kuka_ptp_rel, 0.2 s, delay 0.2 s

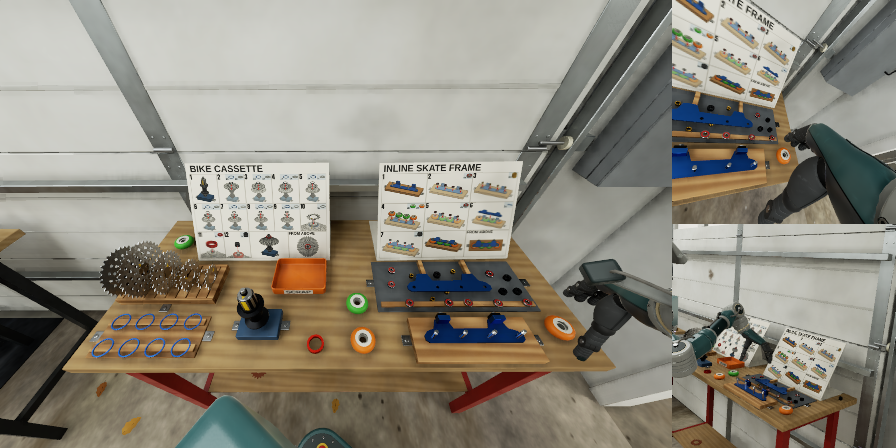R joints 59 62 -43 128 59 -93 53, 482 -201 203, 0 0 -100, 100 0 0, 96, tips 15 -12 123, 21 106 124, 4 106 125, -13 107 122, -28 104 102. Torso joints 697. Base. Head 33 43. Camera 122 42 575, 61 41 -68, 55 -83 0

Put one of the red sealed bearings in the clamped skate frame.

PTP_REL {A1 0.03, A2 -0.09, A3 -0.05, A4 -0.07, A5 -0.05, A6 -0.04, A7 -0.01}
SET_base({forward -7.2, left -22.6, turn_left 6.89})
